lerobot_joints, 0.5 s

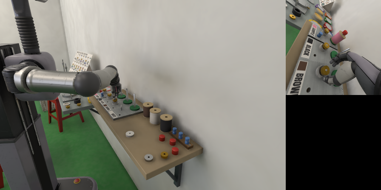R joints 91 24 83 109 -96 -47 8, 394 138 62, 0 -1 -100, 17 98 -1, 37, tips 11 13 104, 20 62 105, 6 63 105, -8 34 55. Torso joints 759. Base. Camera 491 -835 462, 7 92 -38, 100 -7 -1
{"j1.pos": 90.6, "j2.pos": 23.6, "j3.pos": 83.2, "j4.pos": 109.1, "j5.pos": -96.4, "j6.pos": -47.3, "j7.pos": 7.6, "grip.pos": 46, "thumb_x.pos": 11.2, "thumb_y.pos": 12.6, "thumb_z.pos": 104.5, "index_x.pos": 20.2, "index_y.pos": 62.4, "index_z.pos": 105.0, "middle_x.pos": 5.6, "middle_y.pos": 62.6, "middle_z.pos": 105.0, "ring_x.pos": -8.2, "ring_y.pos": 33.8, "ring_z.pos": 55.2, "t1.pos": 759.4, "forward.pos": 0.0, "left.pos": 0.0, "turn_left.pos": 0.0}

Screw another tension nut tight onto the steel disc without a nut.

{"j1.pos": 82.5, "j2.pos": 16.8, "j3.pos": 90.6, "j4.pos": 90.5, "j5.pos": -67.6, "j6.pos": -65.2, "j7.pos": -55.8, "grip.pos": 43, "thumb_x.pos": 12.0, "thumb_y.pos": 15.2, "thumb_z.pos": 104.3, "index_x.pos": 20.2, "index_y.pos": 62.0, "index_z.pos": 105.0, "middle_x.pos": 5.6, "middle_y.pos": 62.7, "middle_z.pos": 105.0, "ring_x.pos": -8.2, "ring_y.pos": 33.6, "ring_z.pos": 54.9, "t1.pos": 756.0, "forward.pos": -0.1, "left.pos": 0.0, "turn_left.pos": 0.0}
